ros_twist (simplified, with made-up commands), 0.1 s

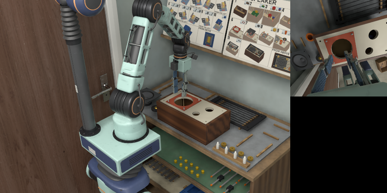R 443 126 177, -6 0 -100, 1 -100 0, 46. Base. Camera -675 -999 1090, 54 67 -51, 75 -65 -7

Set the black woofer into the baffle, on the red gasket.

twist: {linear: {x: -0.014, y: 0.233, z: -0.011}, angular: {x: -0.05, y: 0.20, z: 0.00}}
gripper: {position: 0.086}
cmd_vel: {linear: {x: 0.000, y: 0.000}, angular: {z: 0.00}}
